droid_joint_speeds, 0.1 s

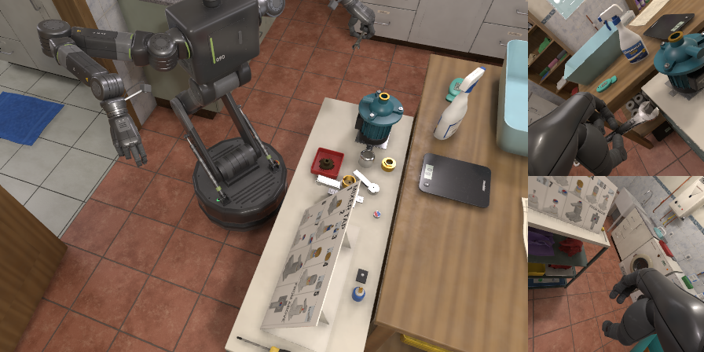R joints 72 130 -65 138 81 -48 29, 264 -472 1045, 10 -11 -99, 98 -16 12, 35, tips 15 22 125, 24 72 126, 6 72 125, -10 40 66, -21 39 60. L joints 26 146 -46 139 66 -22 78, 286 461 1041, 8 3 -100, -90 -43 -9, 3, tips 18 -33 107, 18 -57 109, 7 -45 62, -10 -43 56, -22 -42 50. Torso joints 283. Base. Camera 1102 -574 1976, -47 32 -82, 60 80 -4

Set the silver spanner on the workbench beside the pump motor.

[0.00, 0.01, -0.02, -0.01, 0.01, 0.01, -0.02, 0.63, 0.000, 0.000, 0.000, 0.000, 0.000, 0.000, 0.000, 0.000, 0.000, 0.000, 0.000, 0.000, 0.000, 0.000, 0.000, 0.01, 0.01, 0.01, 0.02, 0.00, -0.01, 0.01, 1.00, 0.000, 0.000, 0.000, 0.000, 0.000, 0.000, 0.000, 0.000, 0.000, 0.000, 0.000, 0.000, 0.000, 0.000, 0.000, 0.000, 0.239, -0.171, 0.17]
